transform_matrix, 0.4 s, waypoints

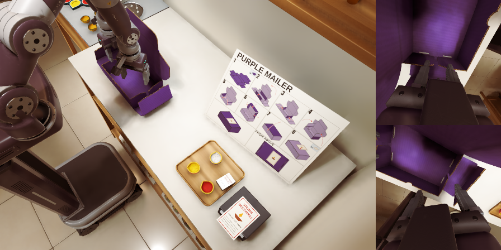R 411 -100 145, -3 7 -100, 58 -81 -7, 79. L 431 110 81, -6 0 -100, -100 0 6, 43. Base. Camera 167 -734 917, 30 39 -87, 78 -62 -1
right matrix: 0.812 0.583 -0.026 0.411 0.583 -0.809 0.068 -0.100 0.019 -0.070 -0.997 0.145; gripper: 0.079
left matrix: 0.001 -0.998 -0.065 0.431 -1.000 -0.001 -0.003 0.110 0.003 0.065 -0.998 0.081; gripper: 0.043
base: 0.000 0.000 0.000

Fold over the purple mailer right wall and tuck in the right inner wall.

right matrix: 0.950 0.313 -0.019 0.426 0.313 -0.945 0.090 -0.129 0.010 -0.092 -0.996 0.145; gripper: 0.087
left matrix: 0.001 -0.998 -0.067 0.432 -1.000 -0.001 -0.004 0.110 0.004 0.067 -0.998 0.072; gripper: 0.044
